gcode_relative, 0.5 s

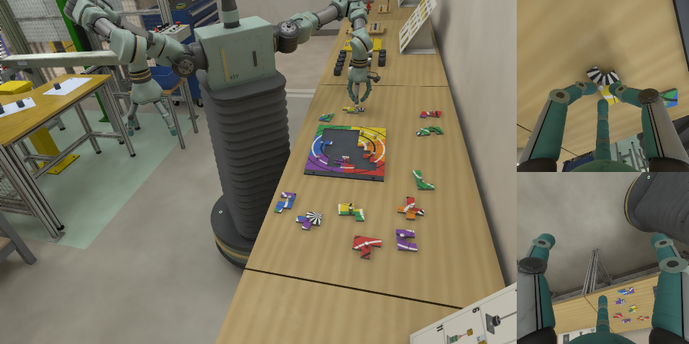R 360 -376 1081, 0 0 -100, 0 100 0, 142, tips 0 -82 147, 71 41 147, -71 41 147. L 194 469 877, 0 -1 -100, 73 -68 1, 22, tips 0 19 146, 17 -10 147, -16 -9 146. Base. Camera 1393 -356 1578, -77 21 -60, 34 93 -11

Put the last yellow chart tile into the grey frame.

T1 G91 G1 X0.1 Y-0.1 Z-0.1
T2 G91 G1 X-0.7 Y1.1 Z-0.6 A0.2 B0.3 C0.5 S22.4
